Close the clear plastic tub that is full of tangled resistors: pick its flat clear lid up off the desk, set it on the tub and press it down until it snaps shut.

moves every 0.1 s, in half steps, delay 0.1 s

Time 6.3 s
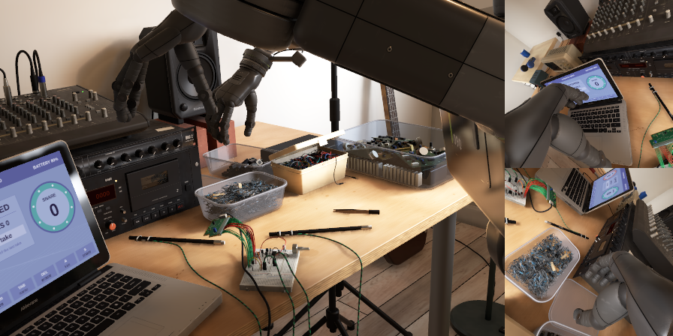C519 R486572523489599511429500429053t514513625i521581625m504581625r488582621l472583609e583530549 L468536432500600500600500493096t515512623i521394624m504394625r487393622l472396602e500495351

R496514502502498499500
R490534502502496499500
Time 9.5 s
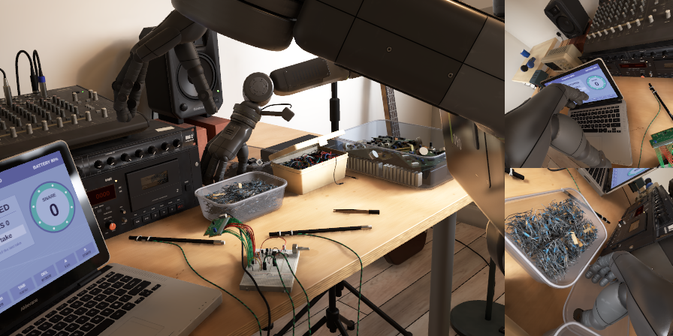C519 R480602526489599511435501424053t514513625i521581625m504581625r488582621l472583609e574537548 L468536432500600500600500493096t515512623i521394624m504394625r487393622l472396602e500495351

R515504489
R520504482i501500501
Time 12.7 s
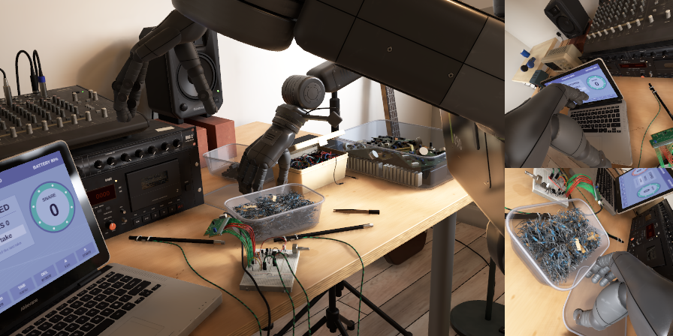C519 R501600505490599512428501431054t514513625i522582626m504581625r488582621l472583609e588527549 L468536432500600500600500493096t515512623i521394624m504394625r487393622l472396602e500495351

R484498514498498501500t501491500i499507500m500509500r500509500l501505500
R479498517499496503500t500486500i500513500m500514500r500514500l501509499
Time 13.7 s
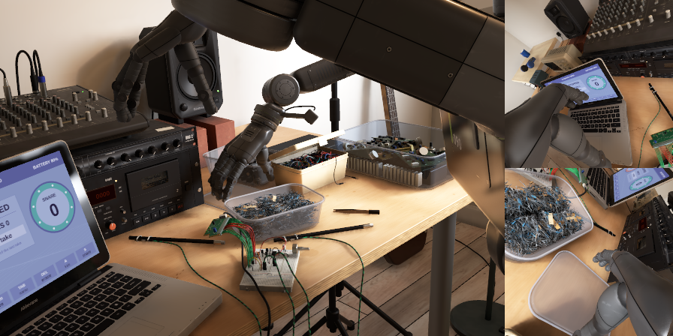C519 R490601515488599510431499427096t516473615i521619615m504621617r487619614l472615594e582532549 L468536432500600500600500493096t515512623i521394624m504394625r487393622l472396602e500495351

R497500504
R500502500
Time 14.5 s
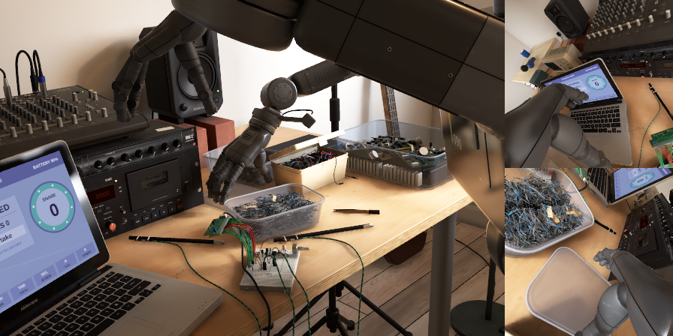C519 R489603515488599510431499427096t515473614i521620615m504621616r487621612l472615594e581533549 L468536432500600500600500493096t515512623i521394624m504394625r487393622l472396602e500495351

R502504499
R501504497
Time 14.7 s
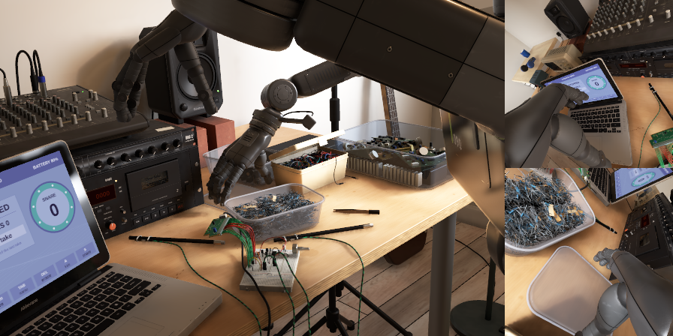C519 R489604515488599510431499427096t515473614i521620615m504621616r487621612l472615594e581533549 L468536432500600500600500493096t515512623i521394624m504394625r487393622l472396602e500495351

hold
hold
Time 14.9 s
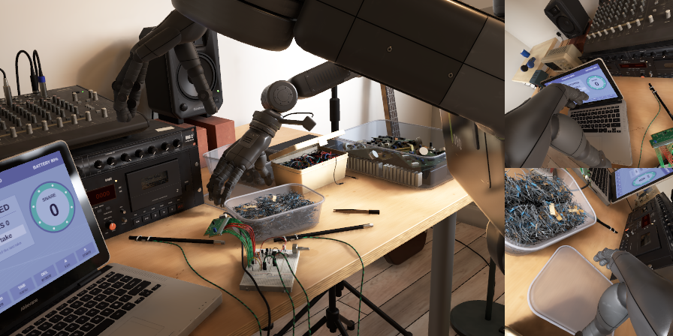C519 R489604515488599510431499427096t515473614i521620615m504621616r487621612l472615594e581533549 L468536432500600500600500493096t515512623i521394624m504394625r487393622l472396602e500495351

hold
R500498500500498500500
R496500502500494500500
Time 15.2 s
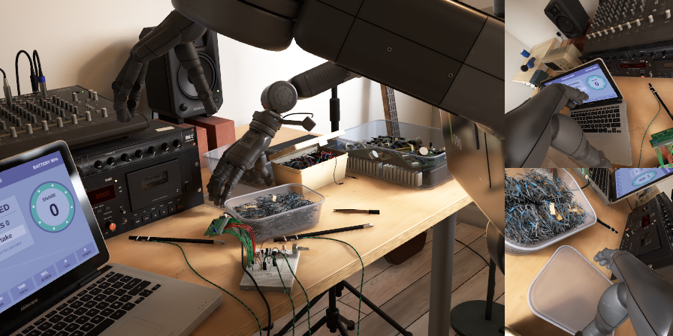C519 R489604515488599510431499427096t515473614i521620615m504621616r487621612l472615594e581533549 L468536432500600500600500493096t515512623i521394624m504394625r487393622l472396602e500495351

R492502502500492500500
R492504502500494500500
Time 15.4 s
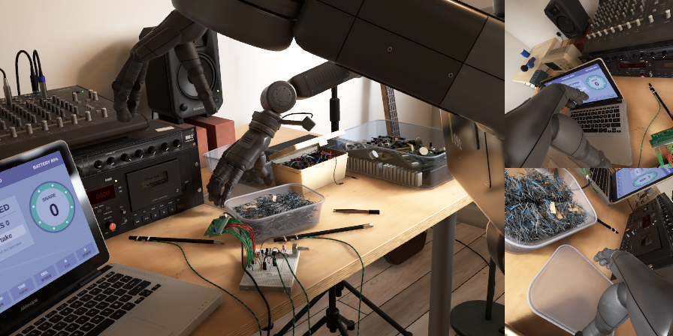C519 R488605516488599510433499426096t515473614i521620615m504621616r487621612l472615594e580534549 L468536432500600500600500493096t515512623i521394624m504394625r487393622l472396602e500495351

R496504500
R500506500
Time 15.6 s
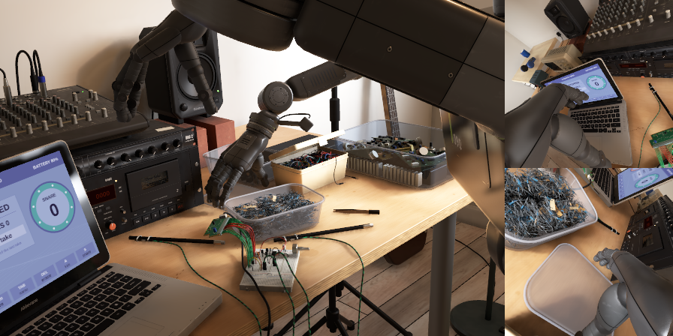C519 R487605516487599509435499424096t515473614i521620615m504621616r487621612l472615594e579535549 L468536432500600500600500493096t515512623i521394624m504394625r487393622l472396602e500495351

R501506497
R501508497
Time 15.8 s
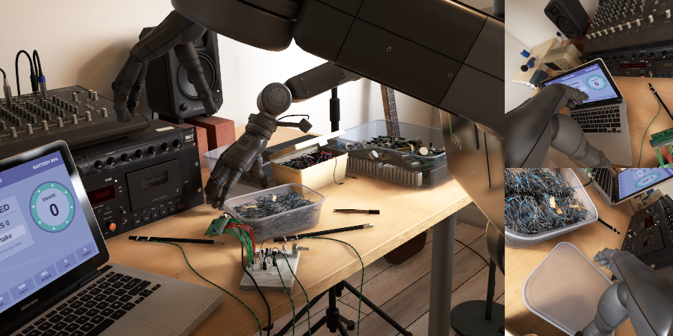C519 R487606516488599509434499424096t515473614i521620615m504621616r487621612l472615594e579535549 L468536432500600500600500493096t515512623i521394624m504394625r487393622l472396602e500495351

R502508499
R502508499
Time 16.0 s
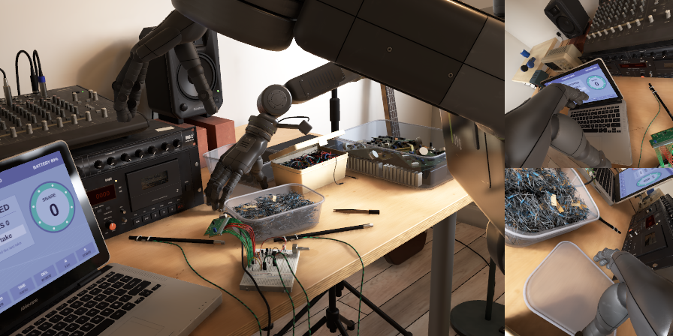C519 R487607516487599509435499424096t515473614i521620615m504621616r487621612l472615594e579535549 L468536432500600500600500493096t515512623i521394624m504394625r487393622l472396602e500495351

R502496499
hold
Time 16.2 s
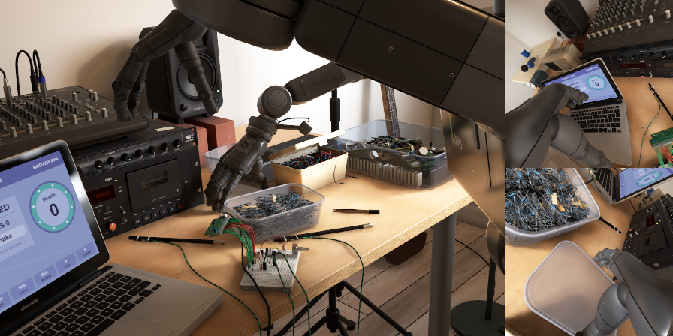C519 R487607516487599509434499424096t515473614i521620615m504621616r487621612l472615594e579535549 L468536432500600500600500493096t515512623i521394624m504394625r487393622l472396602e500495351

Rt501500500
hold
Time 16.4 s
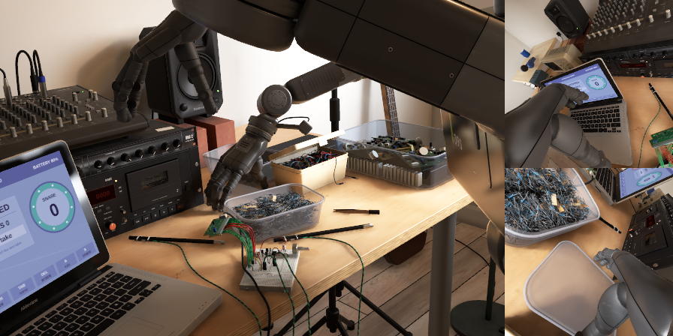C519 R487607516488599510434499424096t515473614i521620615m504621616r487621612l472615594e579535549 L468537432500600500600500493096t515512623i521394624m504394625r487393622l472396602e500495351

R503498496
hold
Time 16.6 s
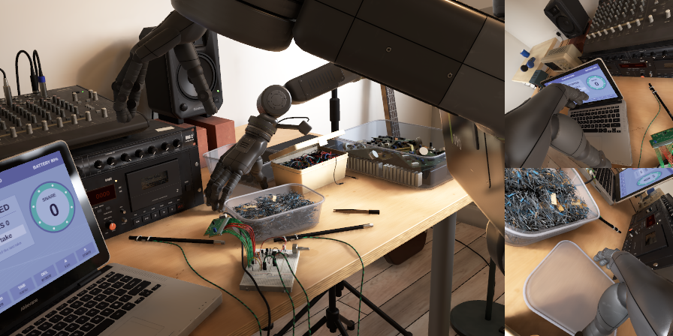C519 R487607516488599510434499424096t515473614i521620615m504621616r487621612l472615594e579535549 L468537432500600500600500493096t515512623i521394624m504394625r487393622l472396602e500495351

Rt500504503i500497503m500495504r500495503l500498502
R502500499t500505504
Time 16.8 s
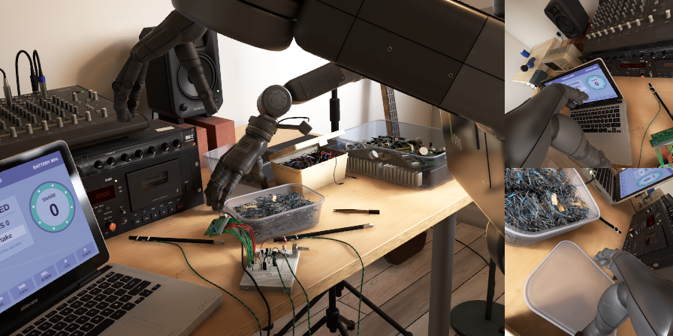C519 R487607516487599510435499424096t515473614i521620615m504621616r487621612l472615594e579535549 L468536432500600500600500493096t515512623i521394624m504394625r487393622l472396602e500495351

R502504499t500505503i500496503m500494504r500496503
Rt500505502i500496502r500497502
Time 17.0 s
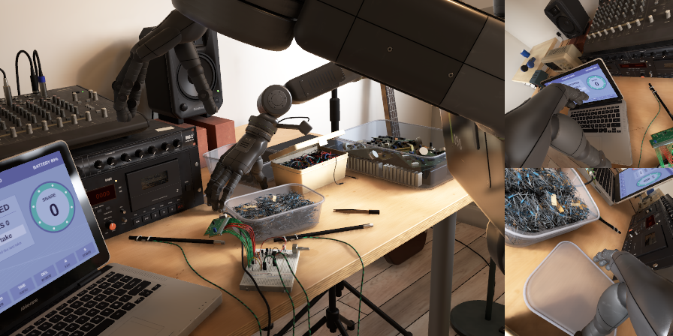C519 R487607516487599509435498424096t515474616i521618617m504620618r487617615l472613596e579535549 L468536432500600500600500493096t515512623i521394624m504394625r487393622l472396602e500495351

Ri500496502
Rt501503501i500497501m500496501r500499501
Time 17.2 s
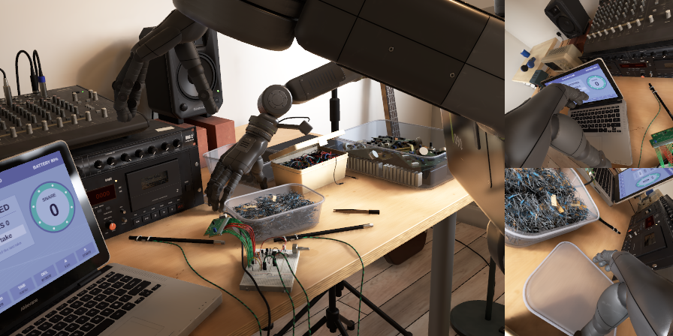C519 R487607516487599509435498424096t514475616i521617618m504620619r487616616l472613596e579535549 L468536432500600500600500493096t515512623i521394624m504394625r487393622l472396602e500495351

Rm500496501
Ri500497501r500498502l500496503
R502504499r500495503l500495504
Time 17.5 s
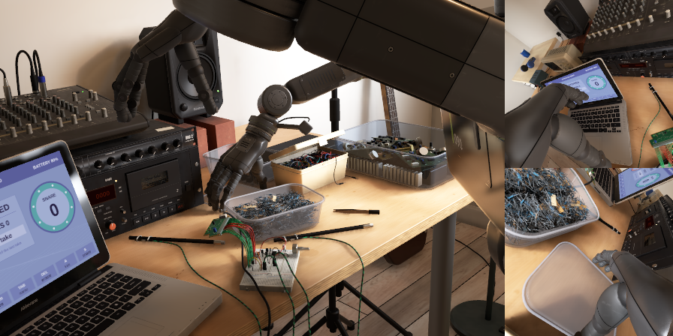C519 R487607516487599509435498424096t514477617i521616618m504619618r487615617l472613596e579535549 L468536432500600500600500493096t515512623i521394624m504394625r487393622l472396602e500495351

hold
hold
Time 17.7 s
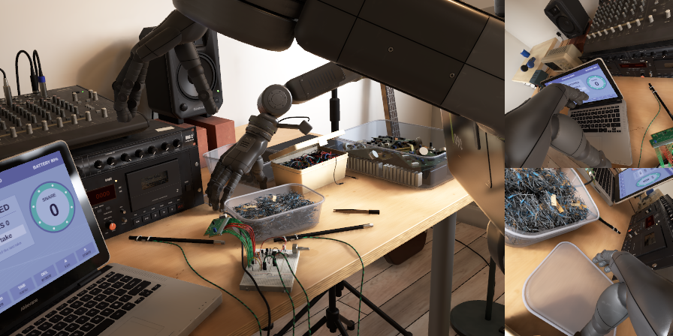C519 R487607516487599509435499424096t515477617i521616618m504619618r487612619l472609599e579535549 L468536432500600500600500493096t515512623i521394624m504394625r487393622l472396602e500495351

Rm500496502r500499500
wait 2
Rt499500500r500501500
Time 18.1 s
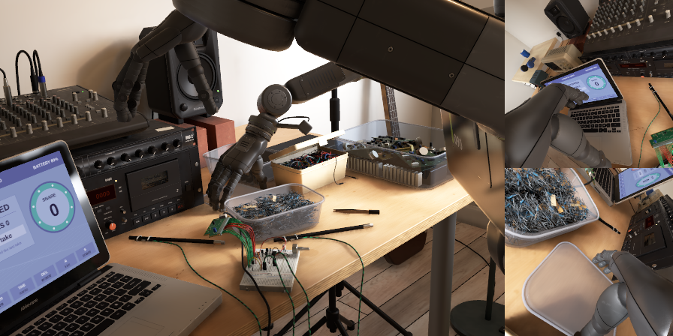C519 R487606516487599509435498424096t515477617i521616618m504618619r487612619l472608600e579535549 L468536432500600500600500493096t515512623i521394624m504394625r487393622l472396602e500495351

hold
hold
Rt500501500r500499500
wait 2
R504500500
R504494500
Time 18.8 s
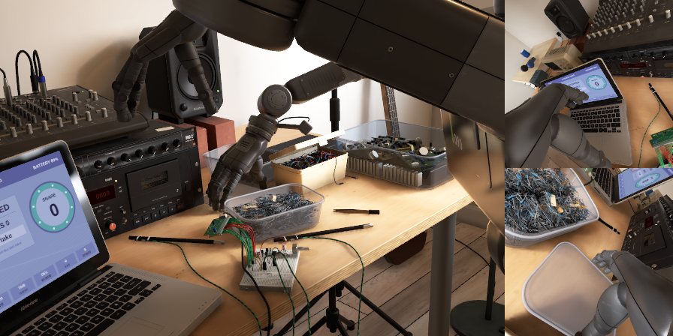C519 R487607516487599509435498424096t514476616i521616618m504618619r487612619l472608600e579535549 L468536432500600500600500493096t515512623i521394624m504394625r487393622l472396602e500495351

R504490498505500497500
R504484498511500495500m501499500
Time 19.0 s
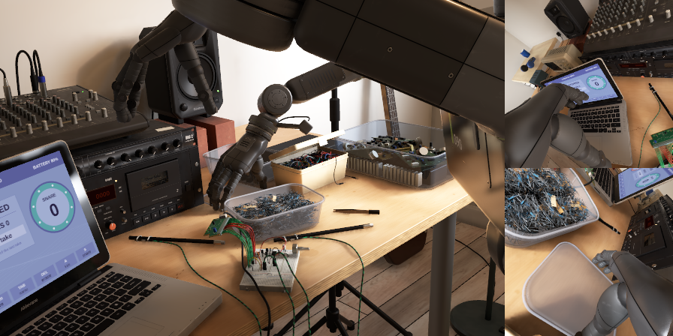C519 R487606516487599509435499424096t514477616i521616618m504617620r487612619l472608600e579535549 L468537432500600500600500493096t515512623i521394624m504394625r487393622l472396602e500495351

R502478495517500490500t500501501
R497474493524500484500m500499500
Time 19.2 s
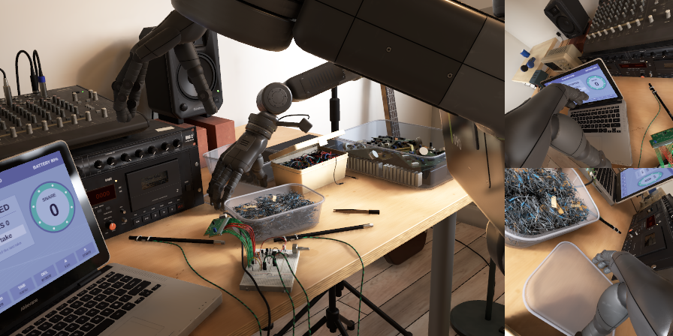C519 R488605516489599512435502424096t514477616i521616618m504616620r487612619l472608600e579535549 L468536432500600500600500493096t515512623i521394624m504394625r487393622l472396602e500495351

R496476491526500481500
R494478492526502479500
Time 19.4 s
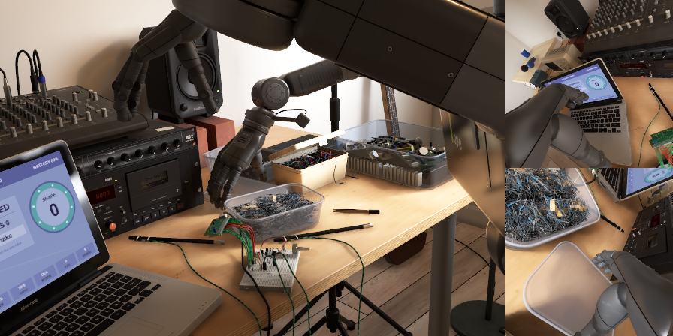C519 R488603516494598520435512425096t514477617i521616618m504616620r487612619l472608600e576536549 L468536432500600500600500493096t515512623i521394624m504394625r487393622l472396602e500495351

R494480492526502479500
R492480493526502479500
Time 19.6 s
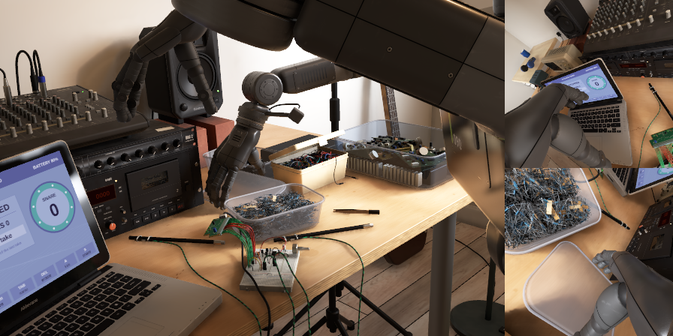C519 R487600515503595531436526427096t514477617i521616618m504615620r487612619l472608600e569540548 L468536432500600500600500493096t515512623i521394624m504394625r487393622l472396602e500495351

R493480494523500483500
R495478498516500488500
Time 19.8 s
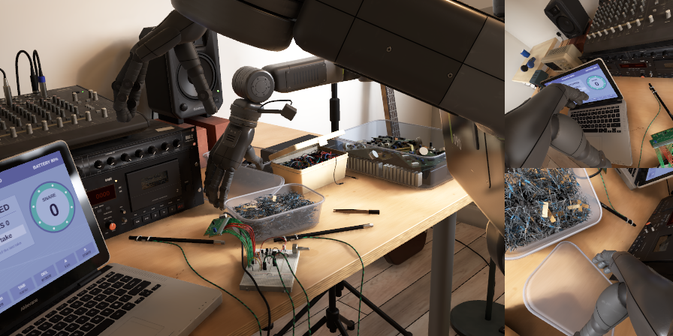C519 R486598515510591540438537431096t514477617i521616618m504615620r487612619l472608600e563542546 L468536432500600500600500493096t515512623i521394624m504394625r487393622l472396602e500495351

R498476501509500496500
R501472502
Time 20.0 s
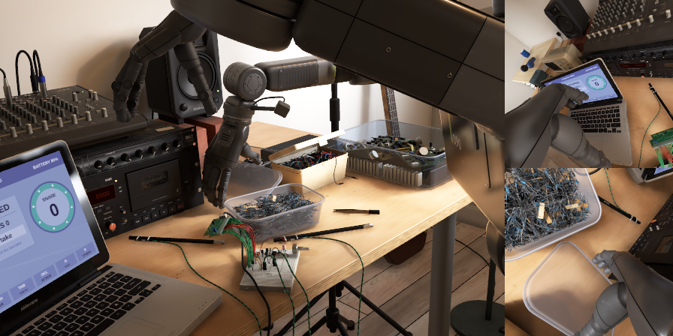C519 R486596516513589544440543433096t514477617i521616618m504615620r487612619l472608600e561542546 L468536432500600500600500493096t515512623i521394624m504394625r487393622l472396602e500495351

R504470505495500504500
R504468505491500509500
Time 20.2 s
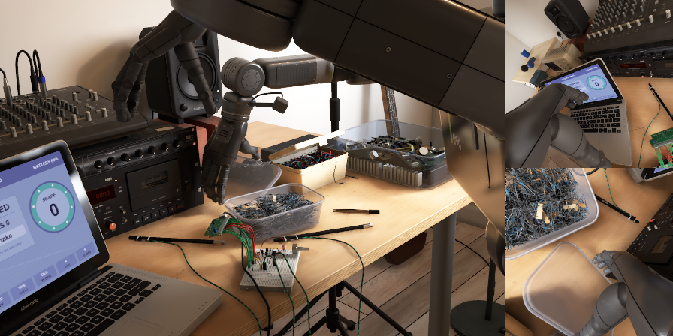C519 R486594516513589545439543433096t514477617i521616618m504615620r487612619l472608600e562541546 L468536432500600500600500493096t515512623i521394624m504394625r487393622l472396602e500494351

R504468505486498513500
R506470504484500517500
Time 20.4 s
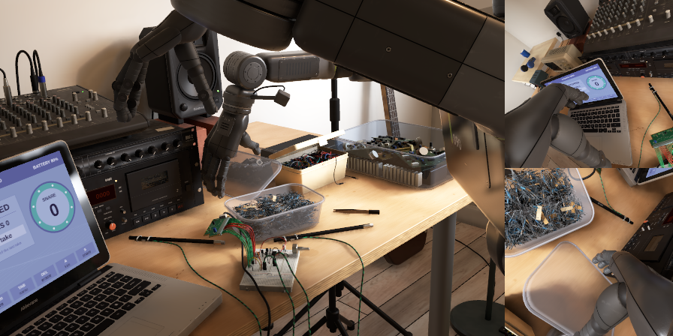C519 R486590517510591541438538431096t514477617i521616618m504615620r487612619l472608600e566539547 L468536432500600500600500493096t515512623i521394624m504394625r487393622l472396602e500494351

R510468502480504518500
R514468496478510519500
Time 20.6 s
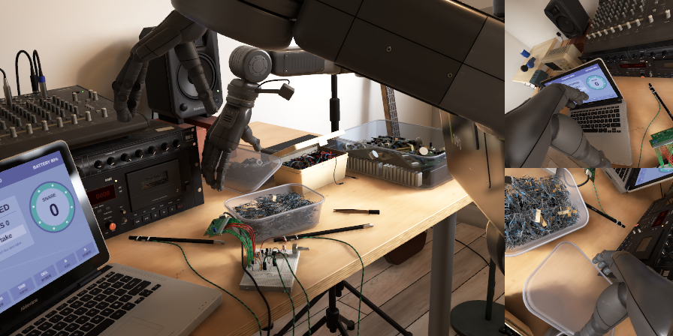C519 R486588517504594535436529429096t514477617i521616618m504615620r487612619l472608600e571537548 L468536432500600500600500493096t515512623i521394624m504394625r487393622l472396602e500495351

R517472485481518520500
R521478475484526518500
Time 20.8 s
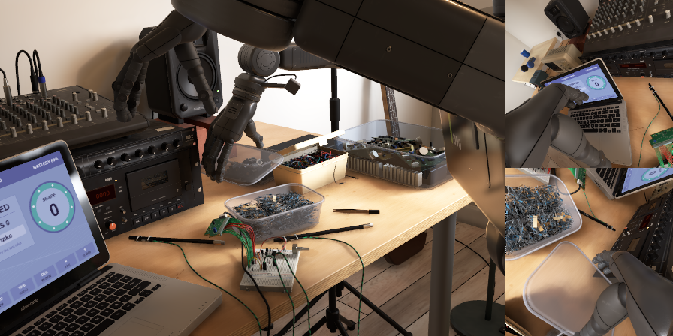C519 R487585516500596529433521429096t514477617i521616618m504615620r487612619l472608600e574535549 L468536432500600500600500493096t515512623i521394624m504394625r487393622l472396602e500495351

R525484464487530515500
R527488459489530514500
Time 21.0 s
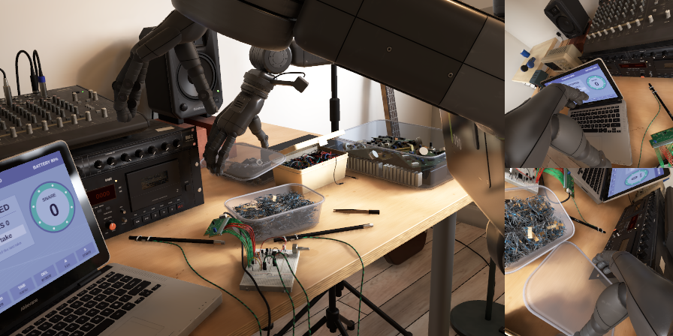C519 R489583514495597524425512435096t514477617i521616618m504615620r487612619l472608600e579532549 L468536432500600500600500493096t515512623i521394624m504394625r487393622l472396602e500495351

R524494453493532512500
R519498451495534509500
